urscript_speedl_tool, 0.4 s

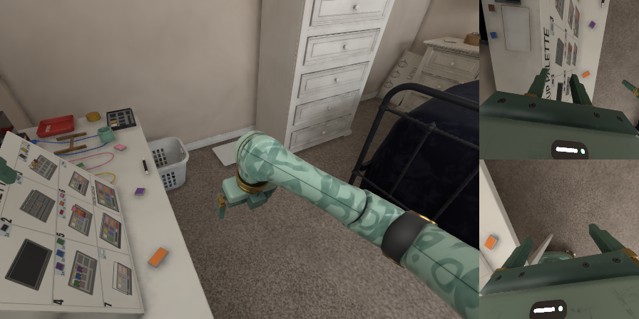R 9 447 374, -12 96 25, 91 0 42, 110. L -377 232 245, -9 96 28, 95 0 31, 44. Base. Camera 541, 0 62 78, 100 0 0

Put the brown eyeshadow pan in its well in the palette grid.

speedl(in_tool([0.000, 0.000, 0.000, 0.00, 0.00, 0.00]), a=5) # right
rq_move(0) # right
speedl(in_tool([0.000, 0.000, 0.000, 0.00, 0.00, 0.00]), a=5) # left
rq_move(153) # left
set_base([-0.004, 0.022, -0.053])
